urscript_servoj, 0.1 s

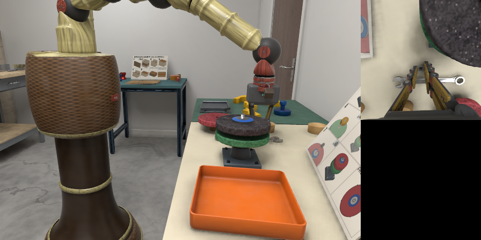R joints 12 73 15 35 0 56 -115, 824 -164 27, -1 1 -100, -98 -22 1, 18. Torso joints 386. Camera 799 -1010 324, -27 92 -28, 96 28 0
servoj([0.2066, 1.2760, 0.2685, 0.6163, 0.0072, 0.9843, -2.0027])
rq_move(220)
set_torso([0.386])

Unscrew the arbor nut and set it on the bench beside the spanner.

servoj([0.2062, 1.2828, 0.2687, 0.6123, 0.0068, 0.9787, -2.0044])
rq_move(237)
